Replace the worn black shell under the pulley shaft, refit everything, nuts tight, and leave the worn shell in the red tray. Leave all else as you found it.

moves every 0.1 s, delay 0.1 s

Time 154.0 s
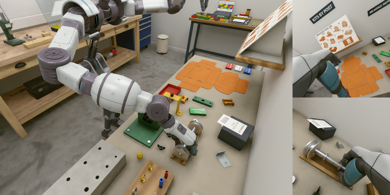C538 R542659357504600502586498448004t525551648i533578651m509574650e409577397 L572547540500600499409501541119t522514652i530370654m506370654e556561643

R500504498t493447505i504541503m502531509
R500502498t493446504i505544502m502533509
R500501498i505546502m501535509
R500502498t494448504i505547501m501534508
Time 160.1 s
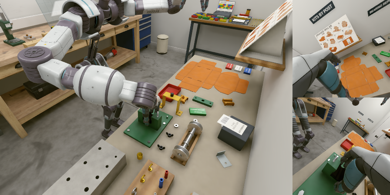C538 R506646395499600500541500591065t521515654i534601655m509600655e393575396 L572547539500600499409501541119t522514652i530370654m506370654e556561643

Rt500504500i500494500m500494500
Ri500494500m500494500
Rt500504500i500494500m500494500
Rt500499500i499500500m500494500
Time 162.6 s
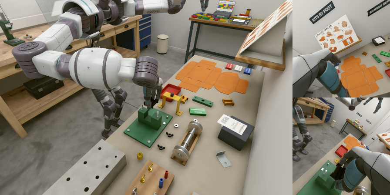C538 R508624400500600500542500591049t521522653i534593655m509590654e393569395 L572547539500600499409501541119t522514652i530370654m506370654e556561643

R527499551500504500500e514500500
R528500557500504500500e520502500
R530499558500503499500e523501500
R528499556501503499500e525501501
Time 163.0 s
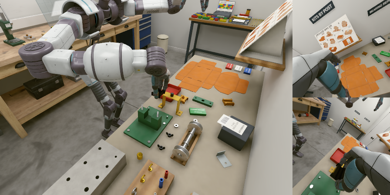C538 R519624421499600499547501588049t521522653i534593655m509590654e399570395 L572547539500600499409501541119t522514652i530370654m506370654e556561643

R525500551501503499500e523501501
R522498544500503499500
R517501535500503499500
R514503528t500520497
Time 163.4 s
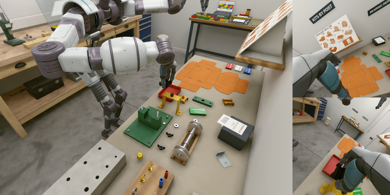C538 R528624441500600499550501587049t521522653i534593655m509590654e410570396 L573547539500600499409501541119t522514652i530370654m506370654e556561643

R512514524501501499500
R511526522501501500500
R512535522500502500500e515511504
R512538522e515512504
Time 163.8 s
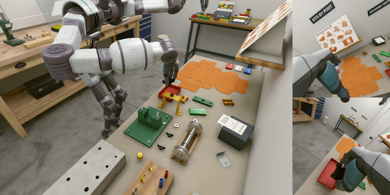C538 R535630454500600499553500585049t520522653i534593655m509590654e417573397 L572547539500600499409501541119t522514652i530370654m506370654e556561643

R510534520500501499500e513512504
R507530516500501499500t503521496e511514504
R505520510500501499500e507509503
R501514506e502505501
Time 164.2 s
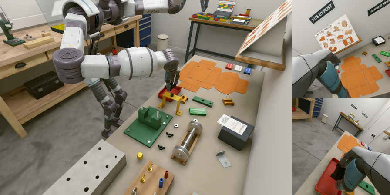C538 R539645462501600499554501584049t519522653i534593655m509590654e423578399 L573547539500600499409501541119t522514652i530370654m506370654e556561643

R500507502
hold
hold
hold
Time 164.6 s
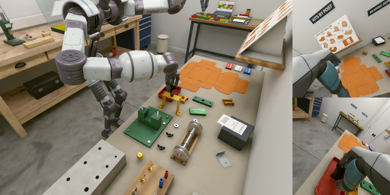C538 R539649464501600499555500584049t520522653i534593655m509590654e424580400 L572547539500600499409501541119t522514652i530370654m506370654e556561643

R500502499502500501500
R501505499503500503500
R501508499
R501509500501500501500
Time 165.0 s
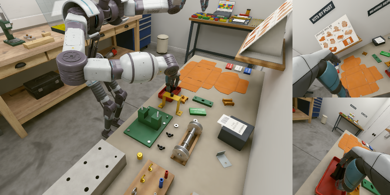C538 R540651463498600502555499584049t520522653i534593655m509590654e425581400 L572547539500600499409501541119t522514652i530370654m506370654e556561643

R500510500
R500510500
R500509500
R499509500t504521496m499490497
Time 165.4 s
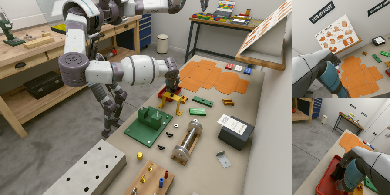C538 R540655463498600502555499584049t520522653i534593655m509590654e425583401 L572547539500600499409501541119t522514652i530370654m506370654e556561643

R499508500
R500507500t503516498i500492499m499492498
R500505500t500505500i500497500m500498500
Rt498500500i500501500m501501500
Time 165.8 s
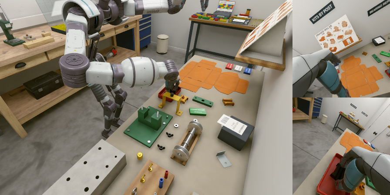C538 R540658463498600502555499584049t522522653i534593655m509590654e426585401 L572547539500600499409501541119t522514652i530370654m506370654e556561643

Rt499499500
Ri500501500m500502500
Rt499499500i500501500
Rt499497500i500503500m500504500
Rt499493500i500507500m500510500
Rt499490500i500509499m500512500
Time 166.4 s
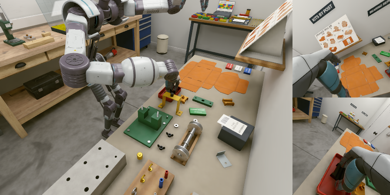C538 R540658464498600502555500584053t521520653i534596655m509592654e426585401 L572547539500600499409501541119t522514652i530370654m506370654e556561643

Rt500490500i500508499m500512500
Rt500491500i500503500
Ri500498501m500507501
hold
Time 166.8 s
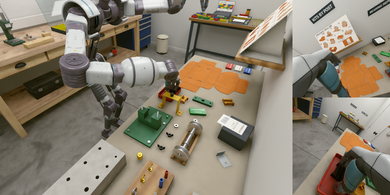C538 R540658463498600502555500583068t521514653i534604654m509601654e426585401 L572547539500600499409501541119t522514652i530370654m506370654e556561643

Rt501499500i500499500m500503501
Rt501503500m500501500
Rt501510500i500497499m500497500
Rt501516500i499495500m500494500
R500503500t501518499i499494500m500493500
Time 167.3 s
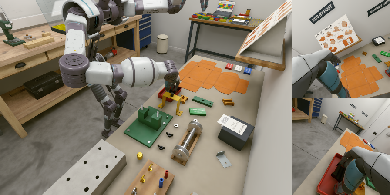C538 R540658463498600502555499584068t521513653i534601654m509602654e425585401 L572547539500600499409501541119t522514652i530370654m506370654e556561643

R500496500t501514499i499495500e500495499
R501486501t500506500i500497500m500498500
R505476499501501500500t500499500i500499500m500501500
R510473497500503500500t499492500i501503500m500504500
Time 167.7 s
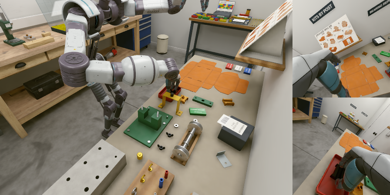C538 R540655463498600502555500584051t522525653i533597655m509596654e426583401 L573547539500600499409501541119t522514652i530370654m506370654e556561643

R520479494500507500500t499488500i501506500m500506500
R531488491500510500500e519494504
R544495487500512500500i500503500e527495507
R553498484500515499500e532497510
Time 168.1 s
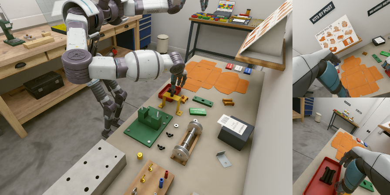C538 R550646460498600502564500577066t521515653i534601655m509601654e430580401 L572547539500600499409501541119t522514652i530370654m506370654e556561643

R558499483499517499500e536498513
R559500482499518499500e538498515
R560501482499518499500e540499518
R560502481498518499500e541499520
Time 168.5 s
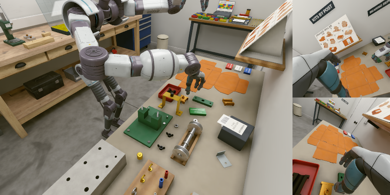C538 R575646453498600503581500559067t521514653i534602655m509602654e446579407 L572547539500600499409501541119t522514652i530370654m506370654e556561643

R561503481498518499500e543498523
R561505482498518499500e544499527
R559504483498517498500e543498530
R554503484498516498500e541498532
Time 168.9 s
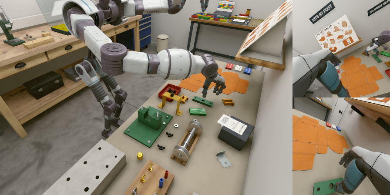C538 R601647446498600502593501536067t521514653i534602655m509602654e464579417 L573547539500600499409501541119t522514652i530370654m506370654e556561643

R547503485498515499500e538499532
R540503488498513499500e534500531
R532503490498510499500e528501527
R526502492498507498500e522500523
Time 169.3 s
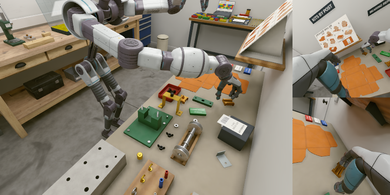C538 R619648440499600502599501517067t521514653i534602655m509602654e481579431 L573547539500600499409501541119t522514652i530370654m506370654e556561643

R517503494498505499500
R511501496498503499500
R505501498
hold
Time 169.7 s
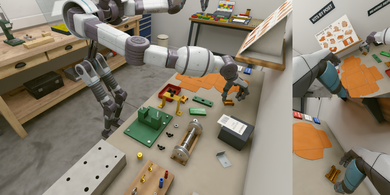C538 R626649438500600500599500511067t521514653i534602655m509602654e489579440 L573547539500600499409501541119t522514652i530370654m506370654e556561643

hold
hold
R500508504500501500500
R501515507
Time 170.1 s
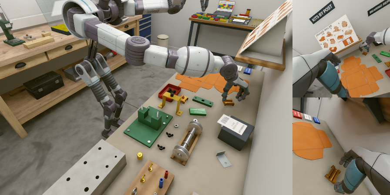C538 R627649438500600500599500511067t521514653i534602655m509602654e489579440 L572547539500600499409501541119t522514652i530370654m506370654e556561643

R501519507
R501517503
R500516502
R499514501t500503500i500498500m500499500
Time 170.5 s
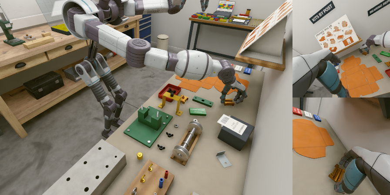C538 R627657440500600500600500510067t521514653i534602655m509602654e489582442 L573547539500600499409501541119t522514652i530370654m506370654e556561643

R500507500t500506500i500495500m500496500
hold
Ri500495500m500496500
Rt501504500i500495500m500496500
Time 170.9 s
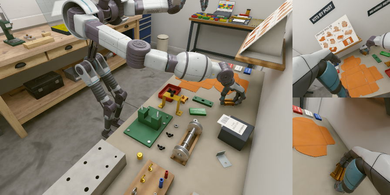C538 R627659441500600500600500510060t521518653i534598655m509598654e490584443 L572547539500600499409501541119t522514652i530370654m506370654e556561643

Rt501504500i500495500m500496500
Ri500495500m500496500
Rt500504500i500495500m500496500
Rt500504500i499500500m500496500
Rt500505500m500496501
Rt501500500i500501500m500496501
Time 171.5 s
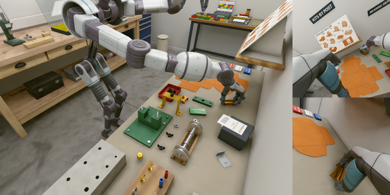C538 R627659441500600500600500510053t521520653i534595655m509592654e490584443 L572547539500600499409501541119t522514652i530370654m506370654e556561643

Rt501504500i500496500m500499500
Rt501512499i500492499m500496498
Rt501520497i499490498m500493497
Rt501521496i499490498m500492497
Rt502522496i499490498m500491497
hold
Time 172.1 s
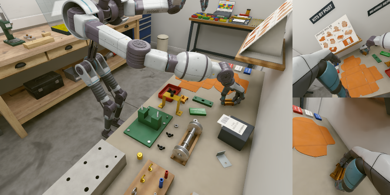C538 R626659441500600500600500510049t521522653i533593654m509590654e490584443 L572547539500600499409501541119t522514652i530370654m506370654e556561643

Rm499491498
hold
R500501500
R500496500
R500490499
R497482498500499499500
